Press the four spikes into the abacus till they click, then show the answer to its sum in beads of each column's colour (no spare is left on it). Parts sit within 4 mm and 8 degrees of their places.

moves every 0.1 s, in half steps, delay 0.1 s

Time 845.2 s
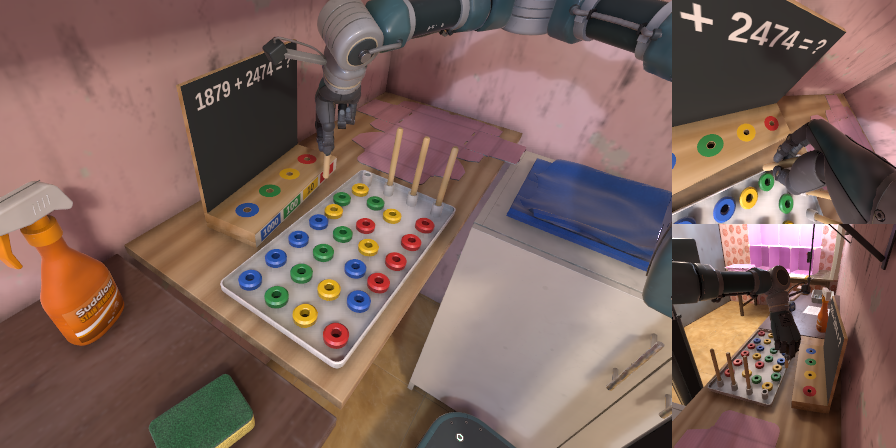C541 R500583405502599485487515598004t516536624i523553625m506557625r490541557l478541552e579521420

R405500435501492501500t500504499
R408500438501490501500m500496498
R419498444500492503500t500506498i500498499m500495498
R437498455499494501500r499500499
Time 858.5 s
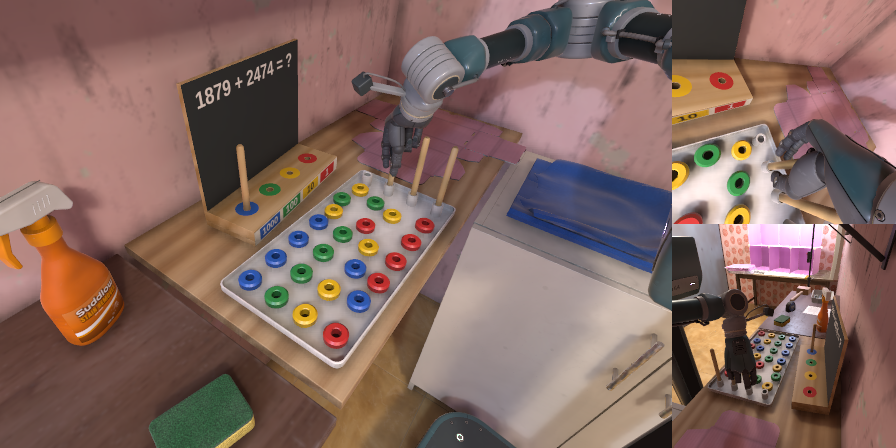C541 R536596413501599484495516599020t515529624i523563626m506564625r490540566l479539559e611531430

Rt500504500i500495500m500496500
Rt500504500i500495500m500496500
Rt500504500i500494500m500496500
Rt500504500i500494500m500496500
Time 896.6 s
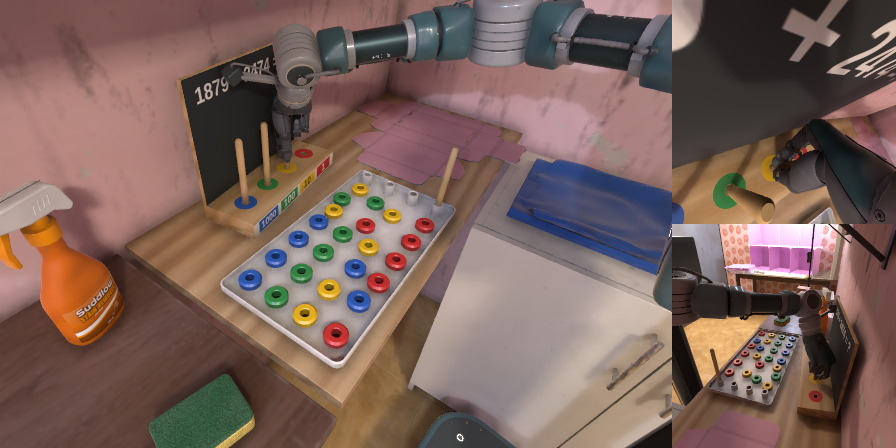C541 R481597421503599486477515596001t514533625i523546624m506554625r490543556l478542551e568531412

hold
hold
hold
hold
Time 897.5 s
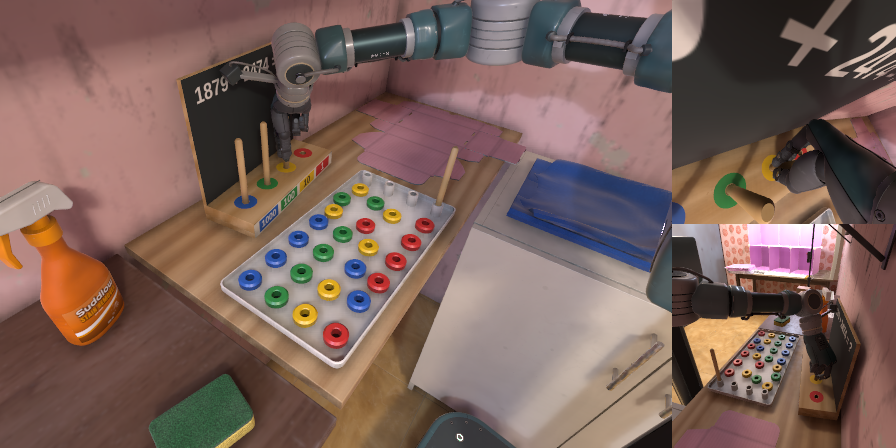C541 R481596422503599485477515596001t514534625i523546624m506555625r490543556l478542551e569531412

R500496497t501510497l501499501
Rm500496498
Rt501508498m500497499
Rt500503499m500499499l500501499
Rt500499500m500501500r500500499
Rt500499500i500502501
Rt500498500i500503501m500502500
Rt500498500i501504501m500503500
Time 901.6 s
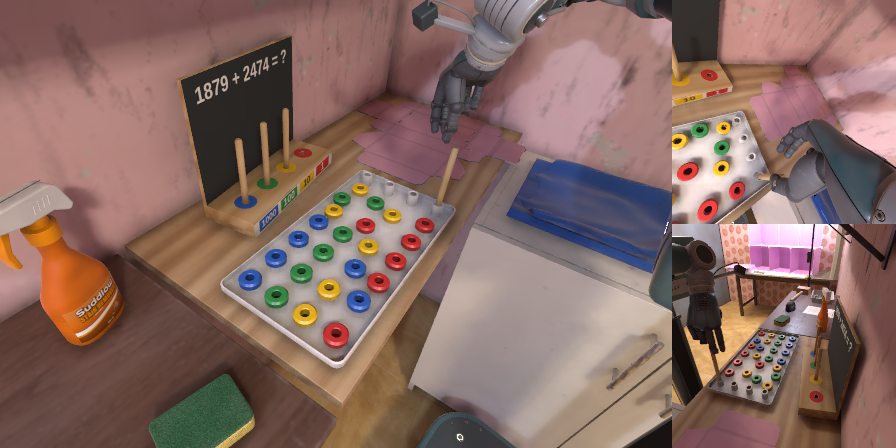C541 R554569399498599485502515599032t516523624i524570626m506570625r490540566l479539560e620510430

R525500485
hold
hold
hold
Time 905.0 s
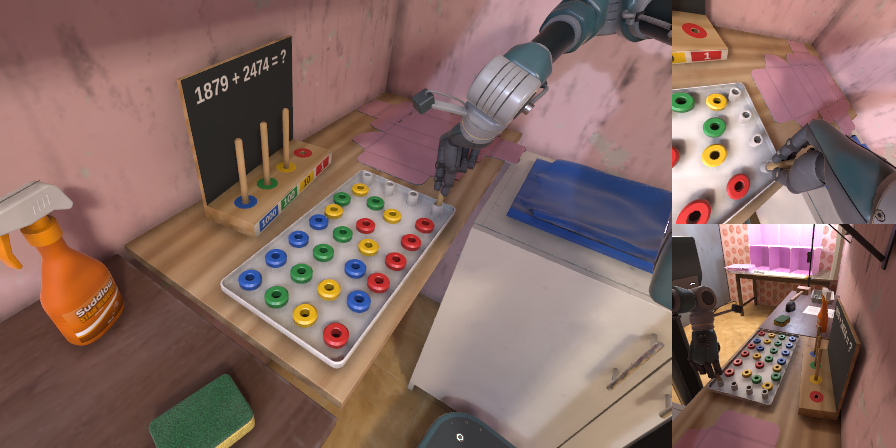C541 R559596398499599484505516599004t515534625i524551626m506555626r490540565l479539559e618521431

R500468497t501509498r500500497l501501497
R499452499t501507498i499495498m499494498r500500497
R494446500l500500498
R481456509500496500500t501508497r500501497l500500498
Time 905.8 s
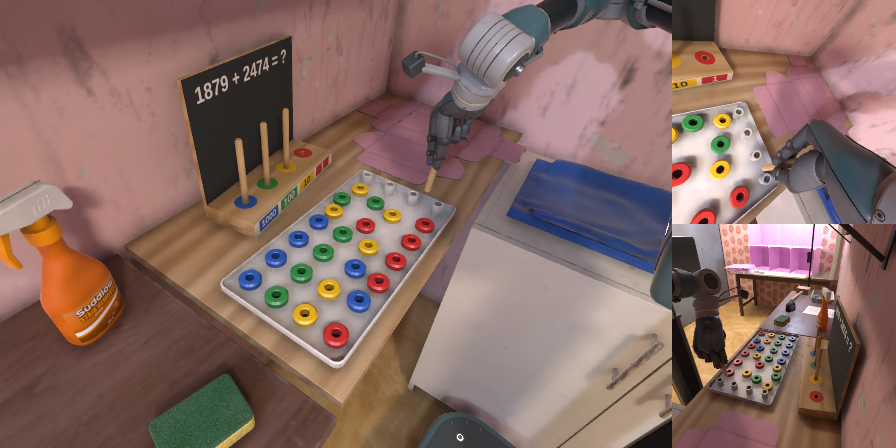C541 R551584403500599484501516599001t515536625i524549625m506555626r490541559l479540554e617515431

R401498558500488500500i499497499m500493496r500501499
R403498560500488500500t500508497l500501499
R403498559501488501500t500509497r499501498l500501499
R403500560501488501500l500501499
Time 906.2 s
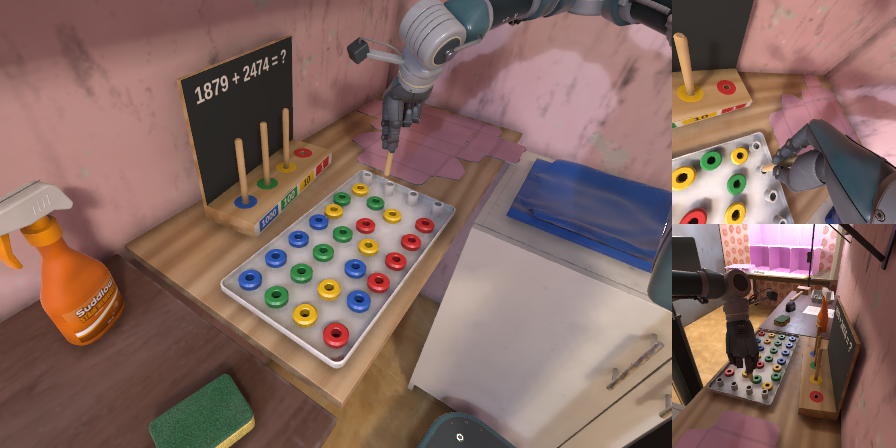C541 R531584415502599484493516598001t516536625i524549625m506555626r490542558l478541553e607514429

R401500558501488501500l500500499
R403500560501488501500r500501499l500500499
R403500560501488501500
R410500556501488501500
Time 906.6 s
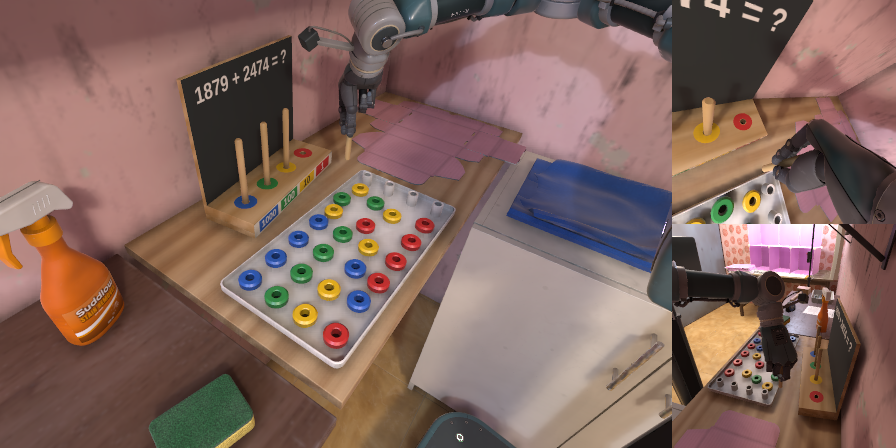C541 R511584428504599484485516597001t515536624i524549625m506555626r490543557l478542552e594515426

R420496546501490501500
R440504536501492501500
R462516521
R481522509
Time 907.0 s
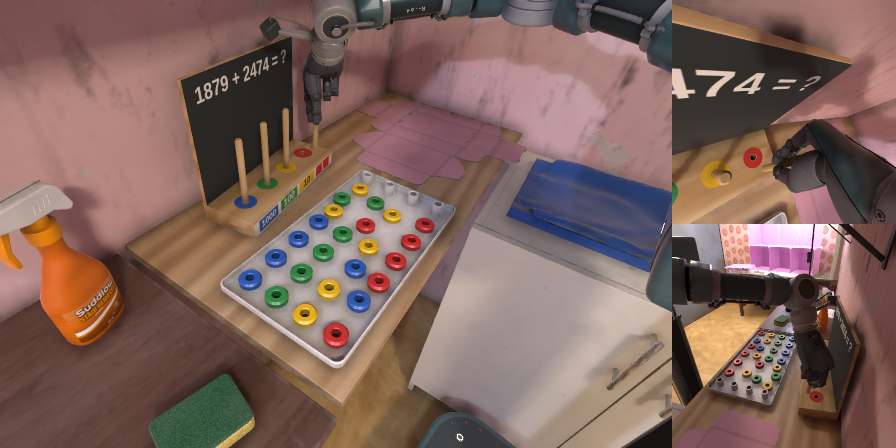C541 R494583438505599484478516596001t515536624i524549625m506555626r490543556l478542551e581518421

hold
hold
R500498497501500501500
hold
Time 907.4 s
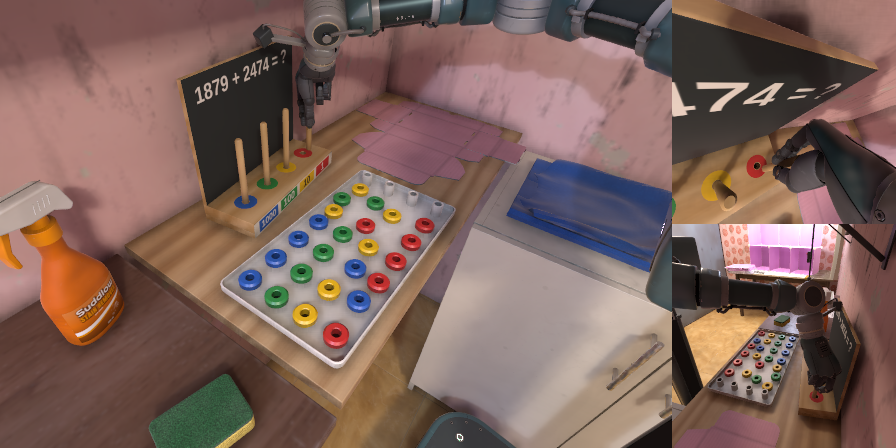C541 R492586440504599485477516596001t515536624i524549625m506555626r490543556l478542551e579520420

hold
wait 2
R499498496
R495500494
R493500493
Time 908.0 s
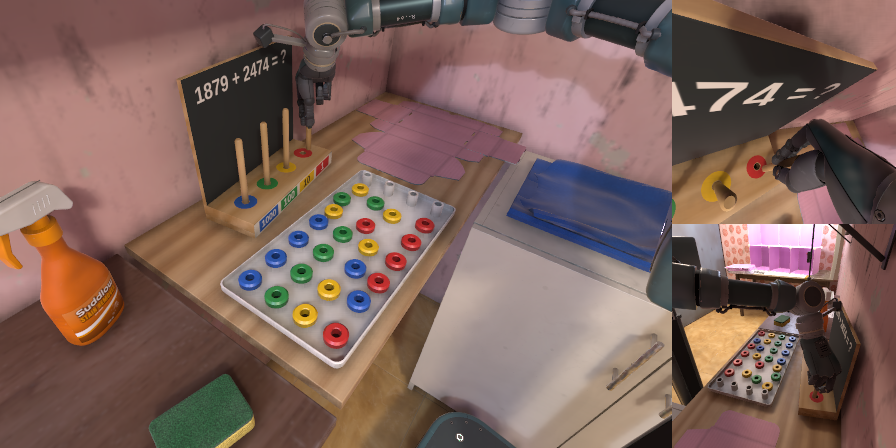C541 R492586440504599485477516596001t515536624i524549625m506555626r490543556l478542551e579520420

R492500494t499509497i499498499m500492496
R492500494
R492502494
R493502493
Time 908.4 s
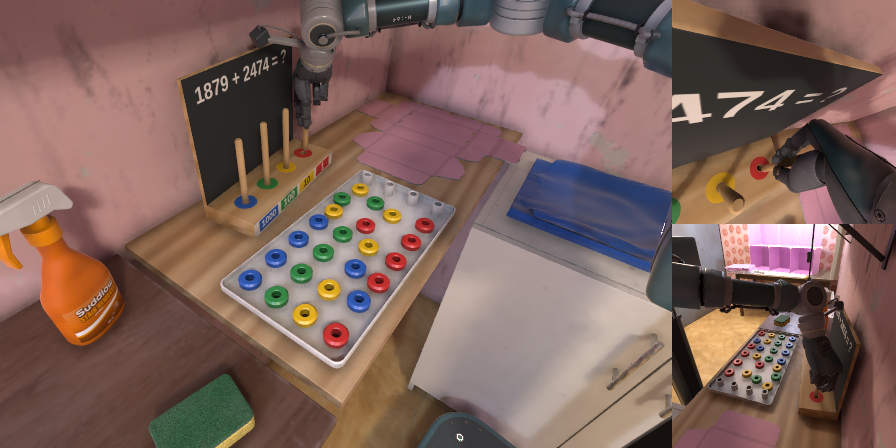C541 R490587439504599485477516596001t515536624i524549625m507556626r490543556l478542551e577520419

R492500494
R495502494
R499506496
R503510500
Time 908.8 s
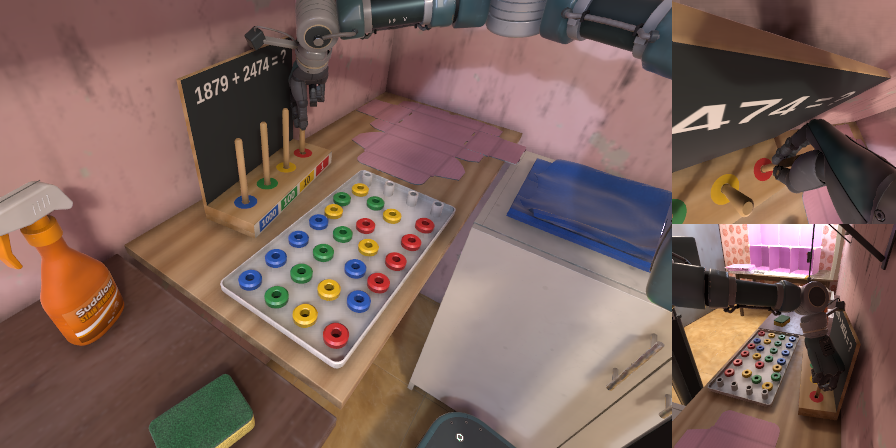C541 R488587438504599485477516596001t515536624i524549625m507556626r490543556l478542551e576521418

R504510502
R504510502
R499494496
R497490494
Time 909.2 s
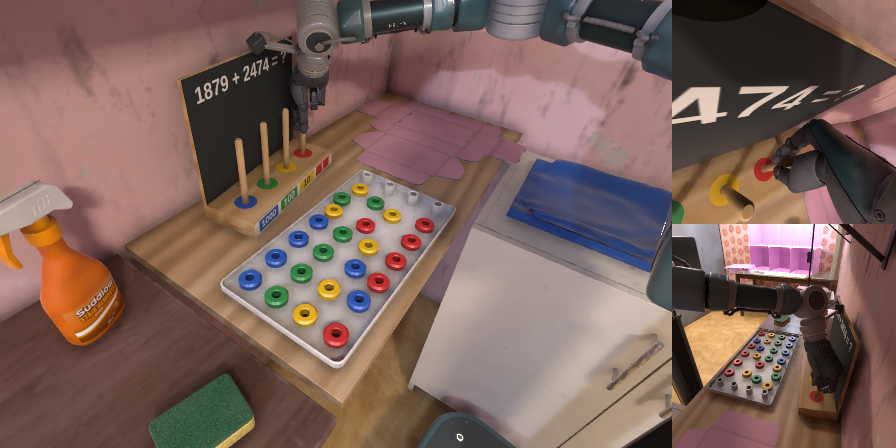C541 R489590439504599485477516596001t515536624i524549625m507556626r490543556l478542551e576522418

hold
hold
hold
hold
R503496497
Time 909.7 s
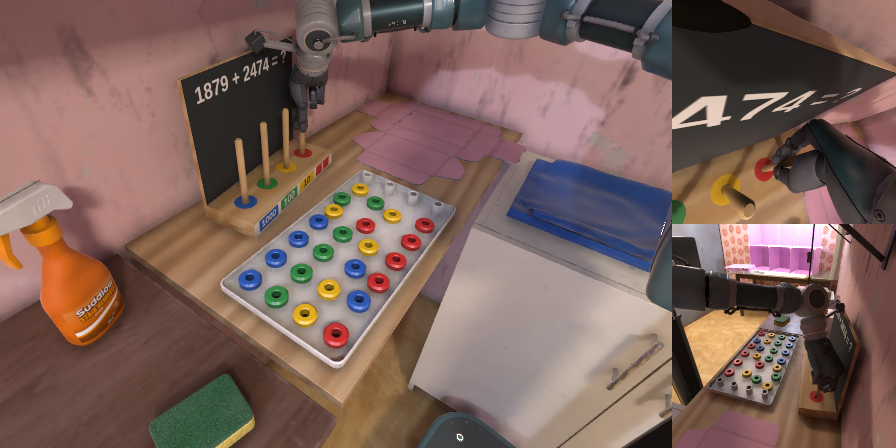C541 R488588438504599485477516596001t515536624i524549625m507556626r490543556l478542551e576521418

R504492499
R506494500
R503502500
R501510499
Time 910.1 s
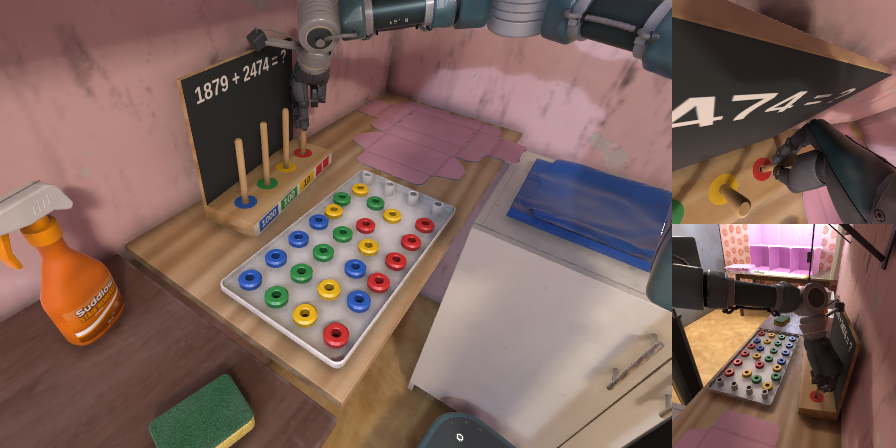C541 R489588439504599485477516596001t515536624i524549625m507556626r490543556l478542551e576521418

R500512497
R500512497
R500512497
R500498497
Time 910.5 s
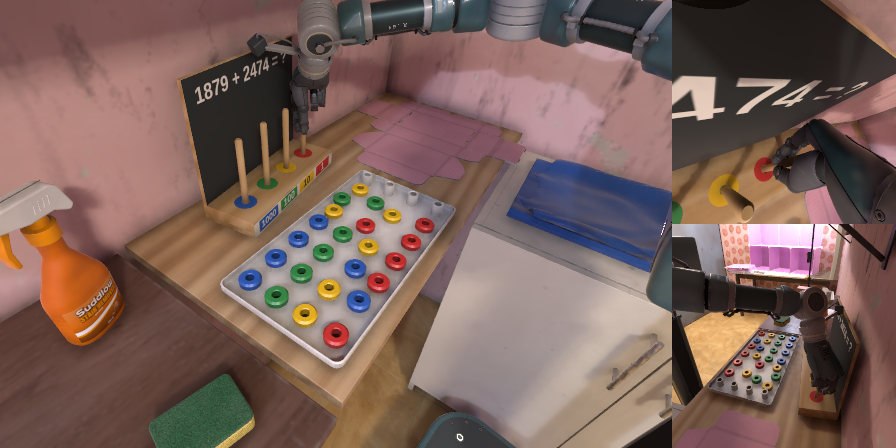C541 R489590439504599485477516596001t515536624i524549625m507555626r490543556l478542551e576522418

R503498497
hold
hold
hold
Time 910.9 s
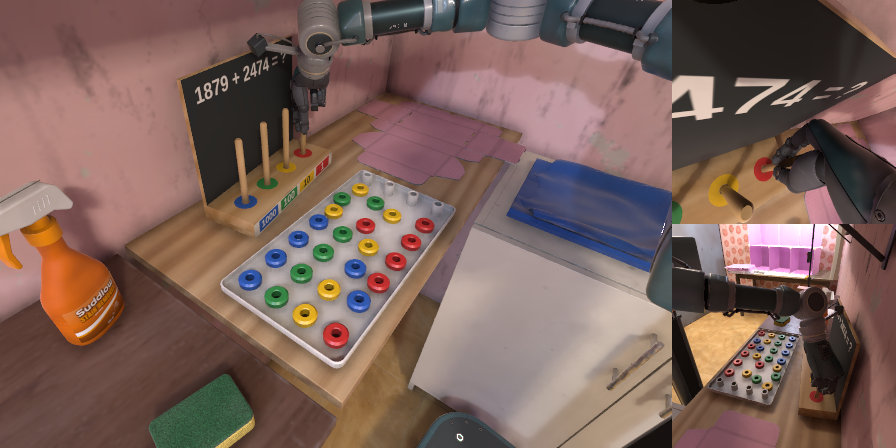C541 R489590439504599485477516596001t515536624i524549625m507556626r490543556l478542551e576522418

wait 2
R502502496
R500506494
R500510492
R500512489
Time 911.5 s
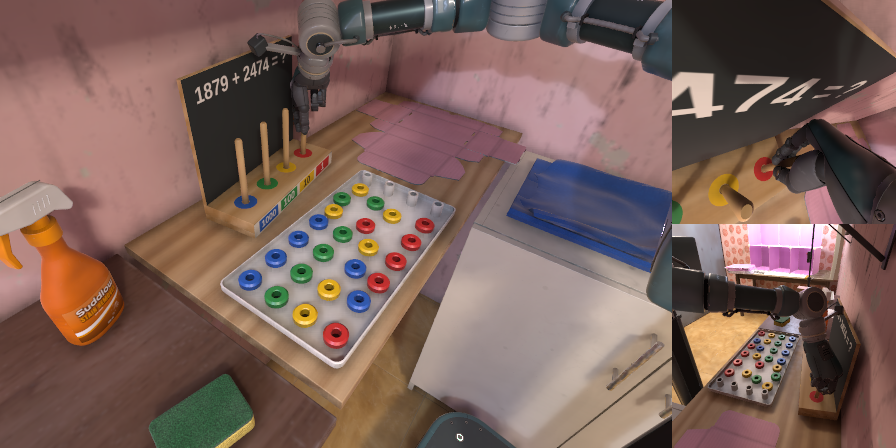C541 R489590439504599485477515596001t515536624i524549625m507556626r490543556l478542551e576522418

R501516486
R500520489t501510497i499499500m499491496
R500522492
R500518494
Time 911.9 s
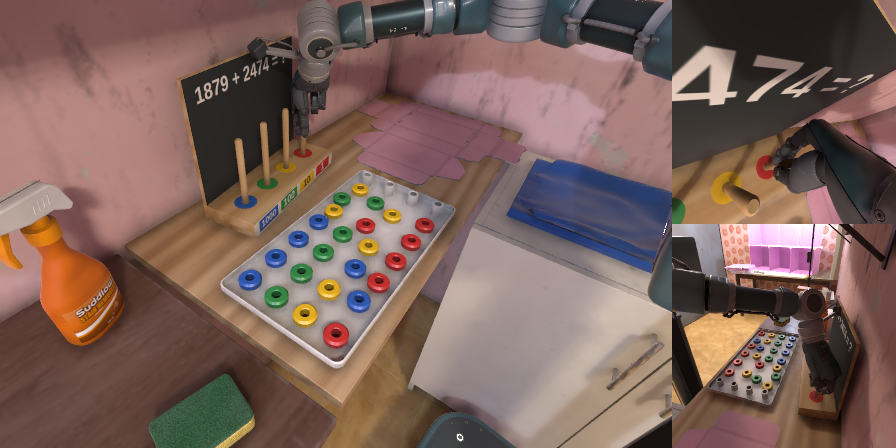C541 R489592438504599485477515596001t514536624i524548625m507556626r490543556l478542551e576523418

R502520496
R502524496
R503526494
R503524494
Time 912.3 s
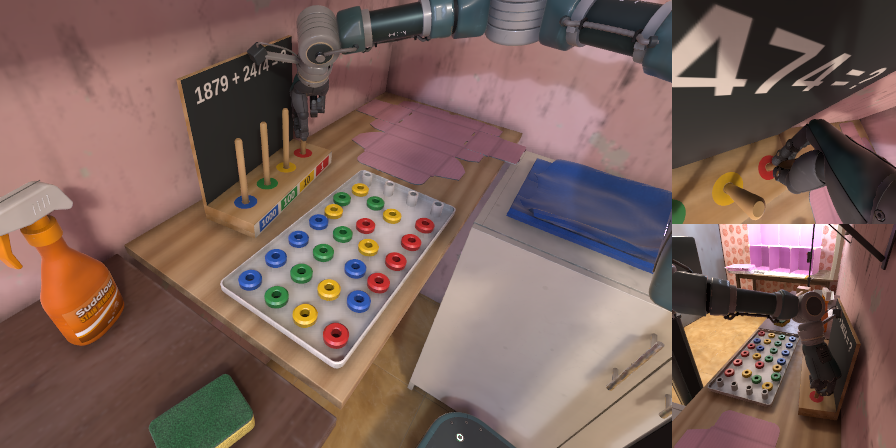C541 R489593438504599485477515596001t515535625i524548625m506555625r490543556l478542551e575524418

R503524494
R504526496
R503526497
R504524496
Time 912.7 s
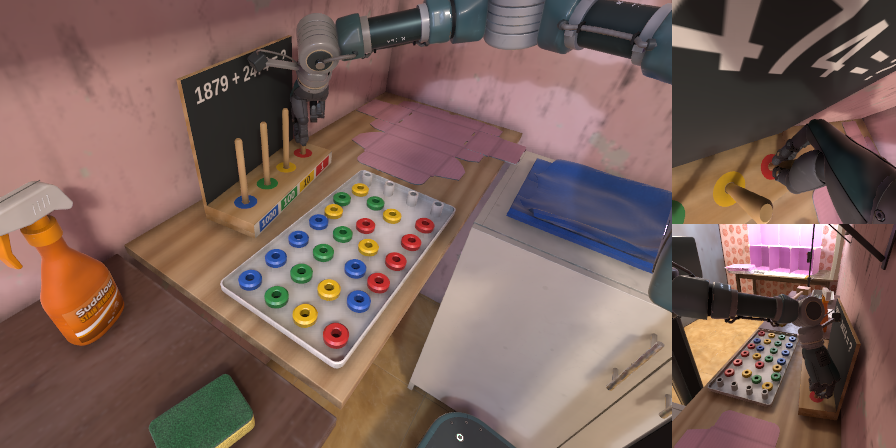C541 R489596437504599485477515596002t515535625i524548625m506555625r490543556l478542551e575525418

R503528494
R503532494t501511497i499496498m500495498
R503536494
R504540496
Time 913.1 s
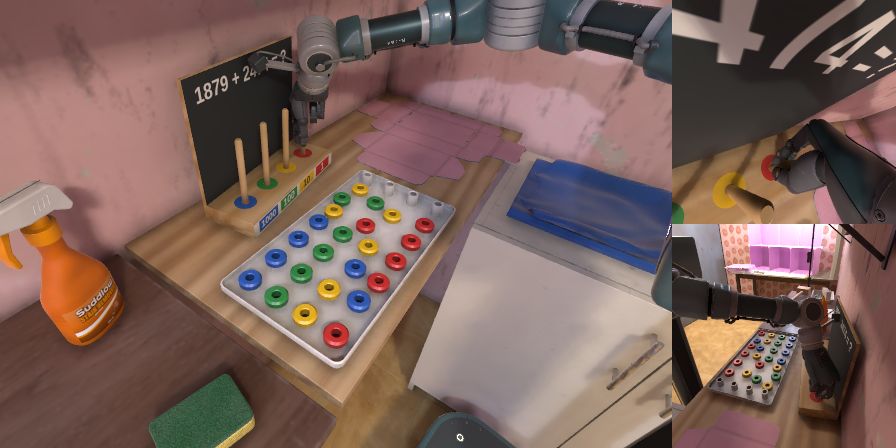C541 R488596438503599486477515596002t515534625i523548625m506554625r490543556l478542551e575526417

R499500499500500500500
R500500500
hold
hold
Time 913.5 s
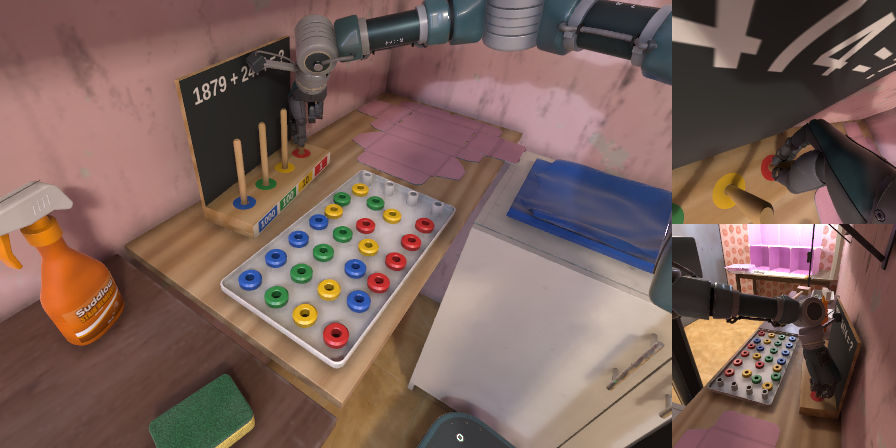C541 R487596438503599485476515596002t516533625i524547624m506554625r490543556l478542551e574526417

hold
hold
hold
R503498497
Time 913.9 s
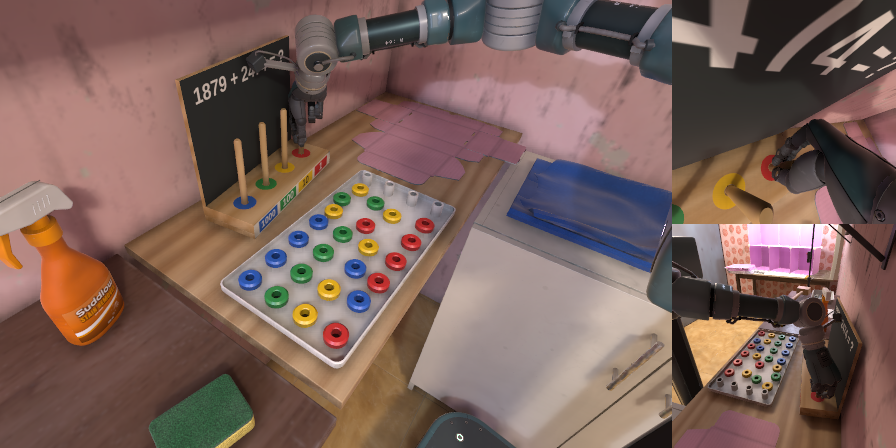C541 R488596438503599486476515596002t516533625i524547624m507554625r490543556l478542551e575525417

R503496497
R501496499
Rt500508498i499498500
Rr500499501l501499501
hold
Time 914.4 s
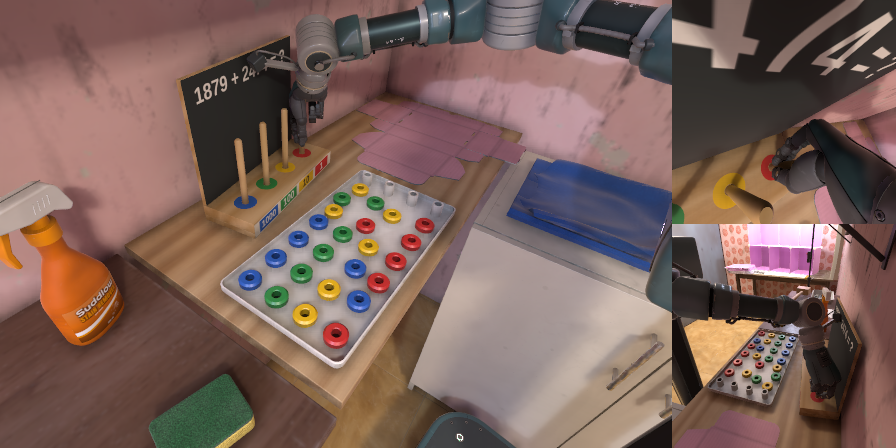C541 R488596438503599485477515596002t516534625i524548625m507554625r490543556l478542551e575525418

Rt500507498m500497499
Rt500502500i500499500m500499500r500501500l500501500
Rt500499500i500501500m500501500r500501499
Rt500499500i500502500m500501500l500501499
Rt500498500i500503500m500502500
Rt500498500i501507502m500503500
R503498497t500495499i501510500m500506499r500499501l500499501
Rt500490498i501523499m500511499r500498503l500500503
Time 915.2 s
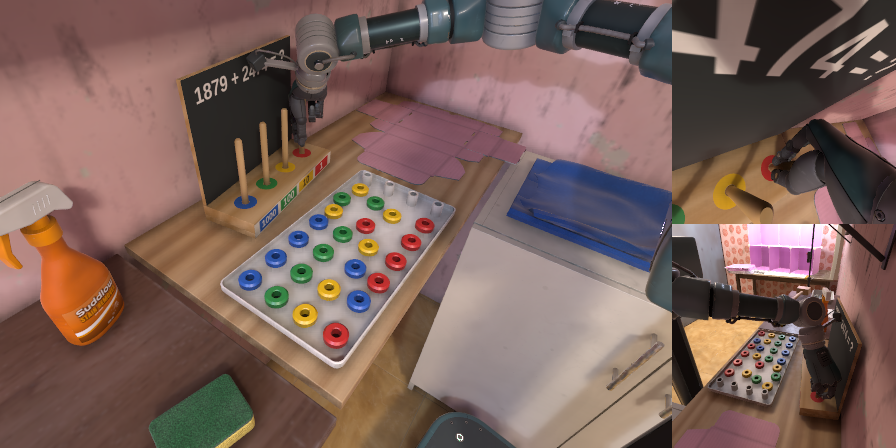C541 R488596438503599486477515596007t516531625i523548625m507557626r490543556l478542551e575525417

Rt500487498i501521499m500512500r500497504l500499504
Rt499489499i500514500r500499506l501498506
Rt499493499
Ri499499500r500500504l500500502
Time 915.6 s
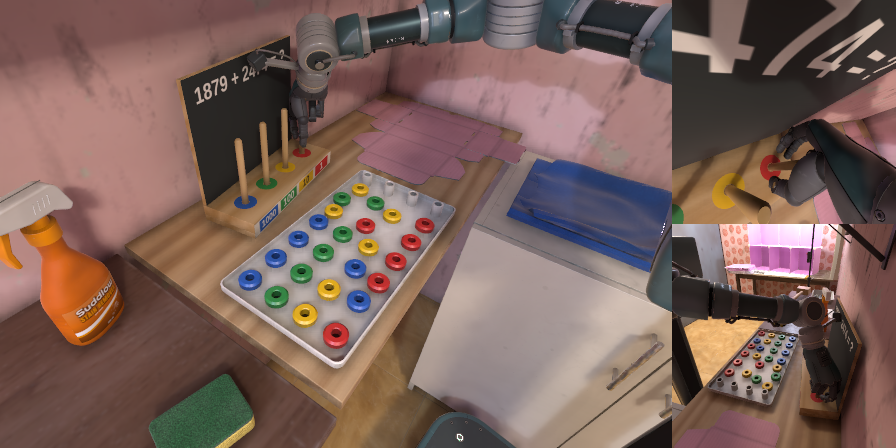C541 R488596438503599486477515596036t515519624i525571625m507569625r490540561l478541555e575525418

R500496497t500499500l500500502
R500478497t500503501r500500502
R502460496t500505501r500500502
R513456499t500506501
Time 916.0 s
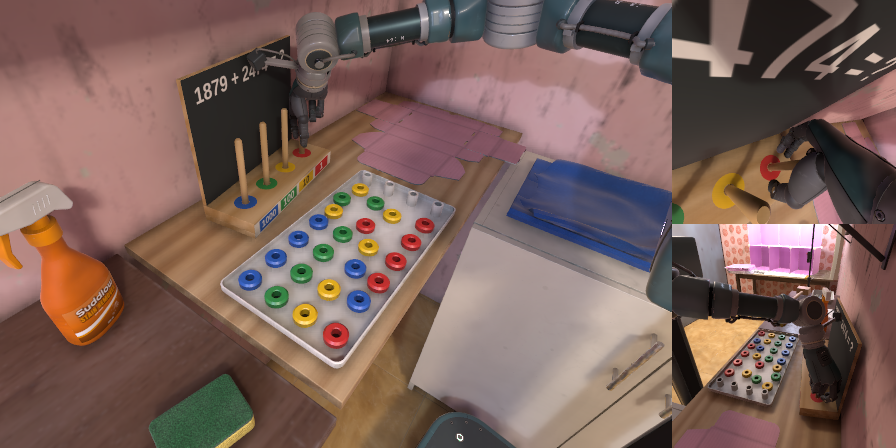C541 R488594438503599486477515596039t515516623i524570625m507570625r490540565l478540559e575524418

R528466504t500505501l501499500
R549476518
R563484527t500502500
R560488529
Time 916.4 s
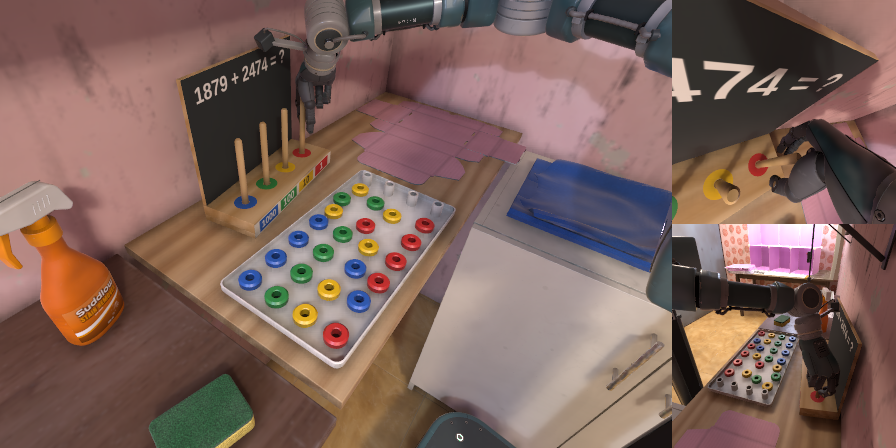C541 R493587439503599486477514596032t515522625i524570625m507570625r490540566l479539559e581520421

R544492522
R522496509
hold
hold
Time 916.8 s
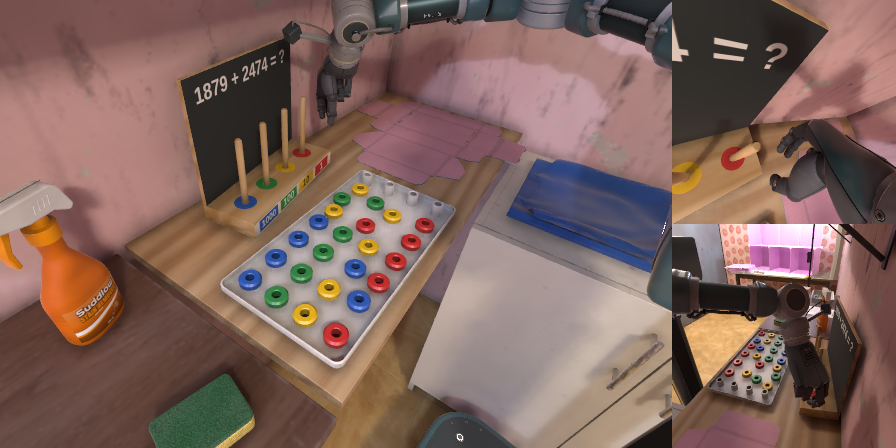C541 R503586445503599486477515596031t515523624i524570625m507570625r490540566l479539559e590519425

hold
Rt500496501i500506502m499496498
Rt500486502i498517503m498483486
Rt500474501i496526501m499474467
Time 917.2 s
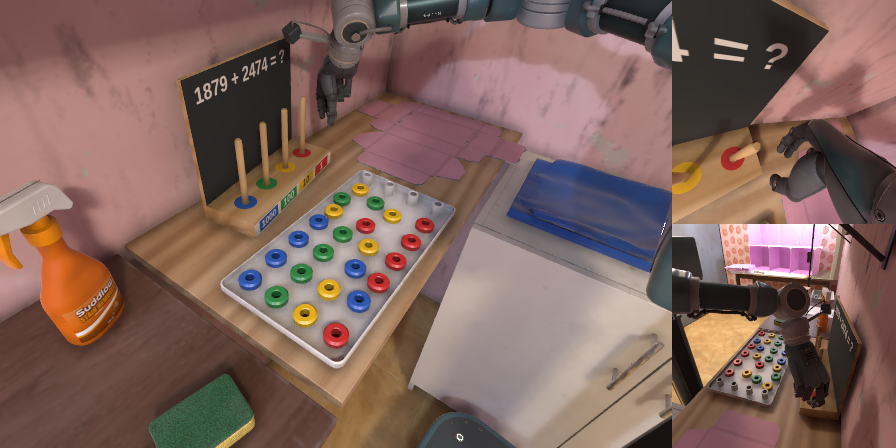C541 R502586445503599486477515596032t515523625i524571626m506570625r490540566l479539559e590519425

Rt500470498i495528497m500480461
Rt500477497i494519496m501491469
Rt500488497i495510497m501498481
hold
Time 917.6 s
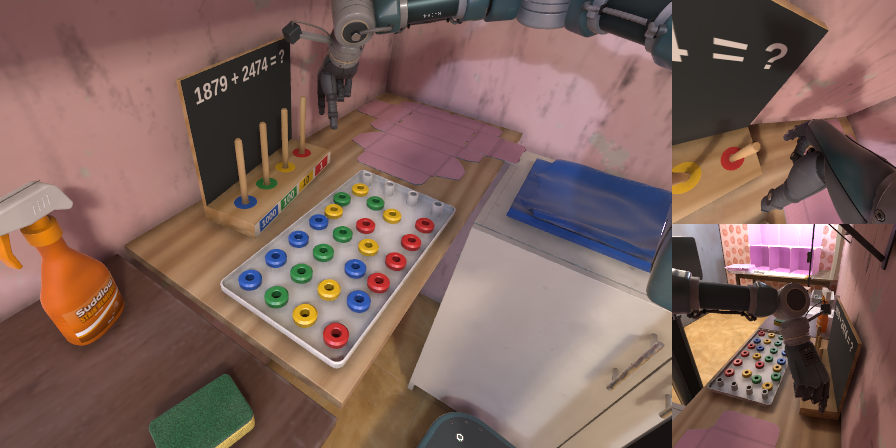C541 R502586445503599486477515596066t515492624i518602625m506544584r490540566l479539559e590519425

Rm500500495
R500500494t500507502i499498501
R500502476501504504500t500512502i500492502
R496508452501506507500t500511501i500489501
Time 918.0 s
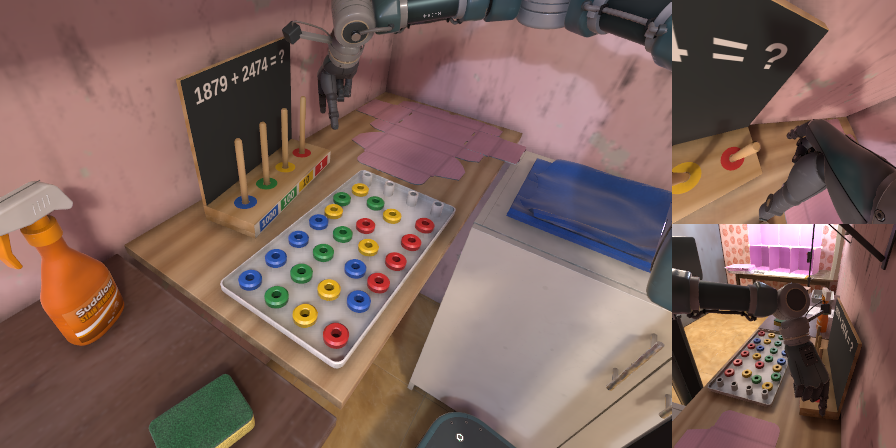C541 R502586445503599486477515596070t515489623i515605624m506544575r490540566l479539559e590519425

R496514425502510511500t500511500i500487501
R494518405504514513500t500509499i500489500
R493520395504516516500t500510500i500488500
R490520392504516516500t500512500i500489500
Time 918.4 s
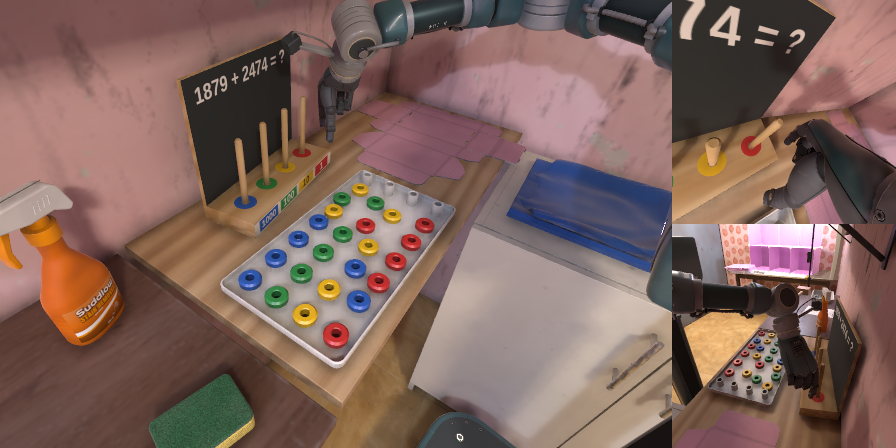C541 R501588432495599487482512598048t515504625i515590626m506544575r490540566l479539559e590519425

R488520392505516517500t500506500i500494500
R488520392505516517500t500505500i500497500m500500499r500500499
R488522392505518517500t500499500i500498500r499500500
R486522393504518516500t500502500i500496500r499500500
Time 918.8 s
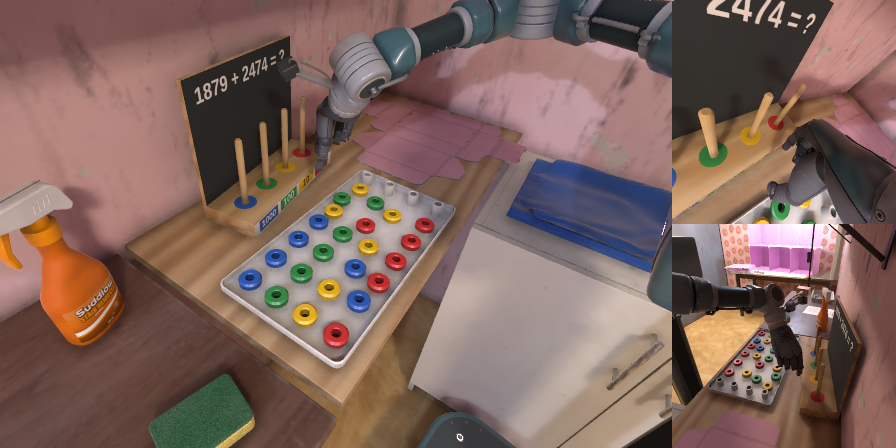C541 R499593410482598492492507599033t515513625i515580626m506544575r490540566l479539559e583523422

R485522392505516514500t500503500r500500501
R486522393506516516500t500501500i500498500r501500500
R489522396508516514500t500506499i500494499m500500499r500500499l500501499
R489518405507516513500t500501500i500499500m500500501r500501500l500501500
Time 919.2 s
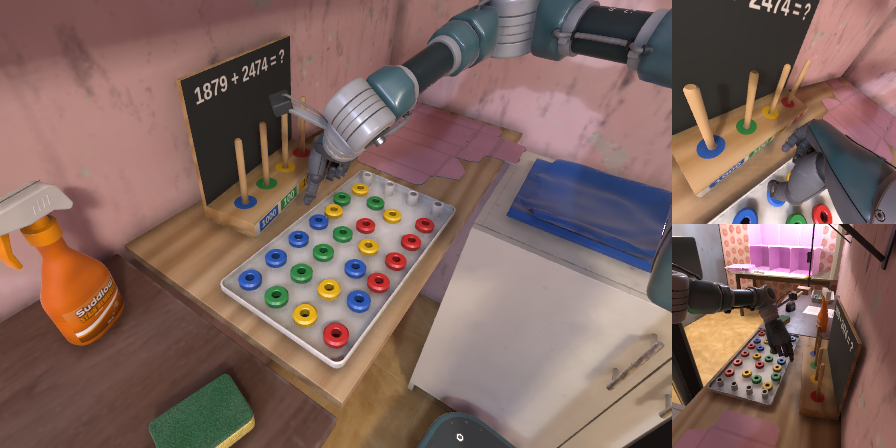C541 R496597389470596498504503600030t515516625i515577626m506544574r490540566l479539559e571529414

R491514425504512510500t500505499i500495499m501500500r500500499
R494510446504508507500t500499500i500502500m500500501r500500501l500500501
R497506473501504504500
R500502489501502501500
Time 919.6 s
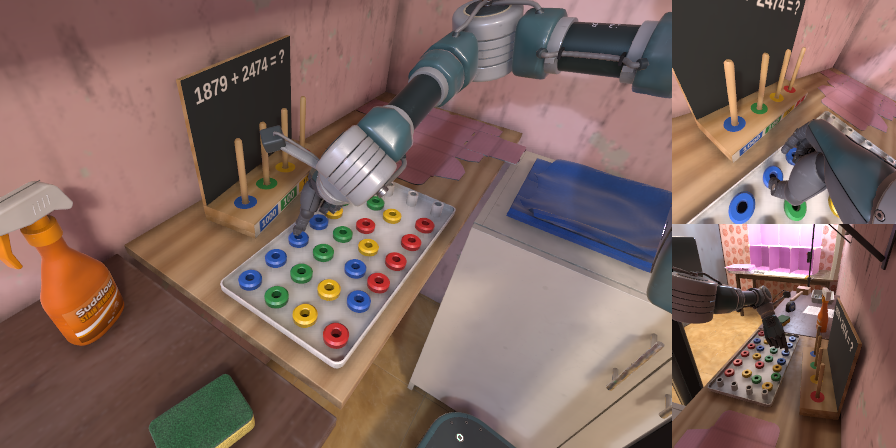C541 R493600374463593505513500599024t515519624i515573625m506544574r490540566l479540559e561534405

hold
hold
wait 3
R500502497
R499506499
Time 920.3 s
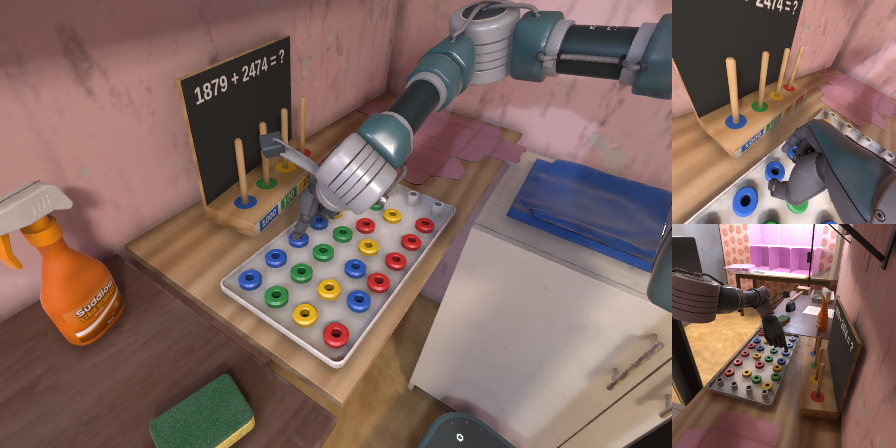C541 R493601372463593505514500599027t515517624i515576625m506544574r490540566l478539560e560535404

R499510499
R499512499
R500512497499500499500
R500510497
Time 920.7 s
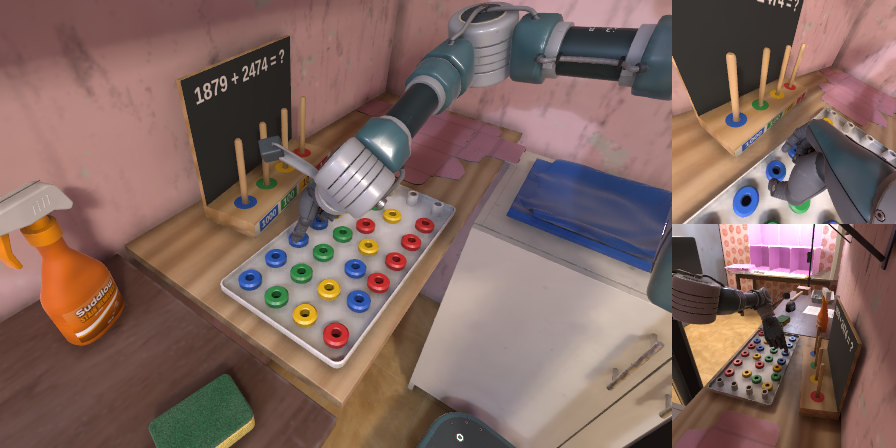C541 R493603372463593505514500599027t515517624i515576625m506544574r490540566l478539560e560536403

R500510497
R500510497
R500512497
R500512497
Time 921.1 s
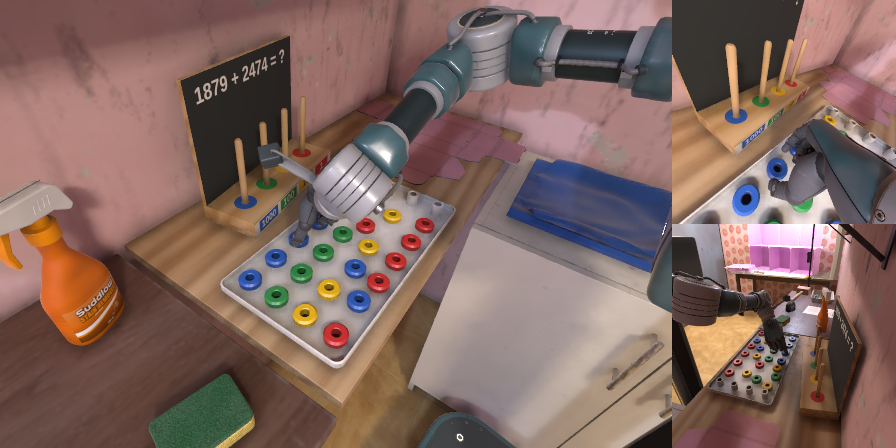C541 R493605372463593505514500599027t515517624i515576625m506544574r490540566l478539560e560537403

R500512497
R500512497
R501512499
R501510499
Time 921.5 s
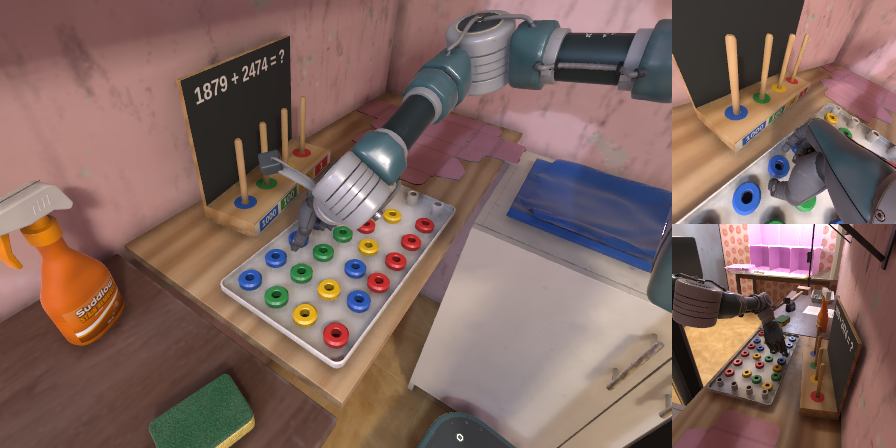C541 R493608372463593505514500599027t515517624i515576625m506544574r490540566l478539560e559539402

R501510499
R500512497
R500500497
hold
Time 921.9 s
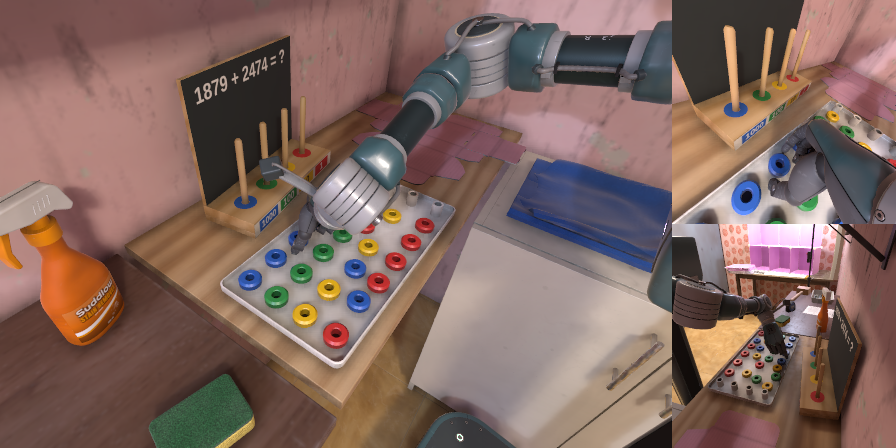C541 R493609372463593505514500599027t515518624i515576625m506544574r490540566l478539560e560540402

hold
hold
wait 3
Rt500506500i500495500
Rt500511500i500489500
